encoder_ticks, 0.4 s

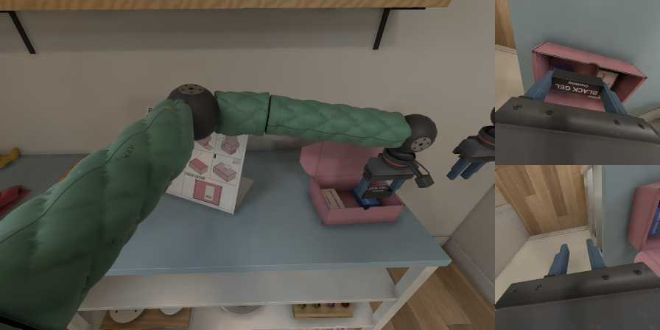R joints 123 88 -120 107 89 -84 17, 646 -664 147, 14 0 -99, -3 100 0, 34. L joints 96 -11 -96 85 88 -84 98, 619 -406 115, 14 0 -99, -3 100 0, 84. Torso joints 602. Base. Head -2 35. Camera 149 -12 558, 81 -2 -58, -3 -100 -1
3443,3048,682,3265,3059,1091,2242,34,3137,1918,957,3011,3048,1091,3163,84,602,0,0,2048,2026,2447

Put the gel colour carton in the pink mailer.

3438,3049,677,3266,3055,1100,2242,34,3092,1913,918,2989,3010,1125,3155,74,610,0,0,2048,2026,2447
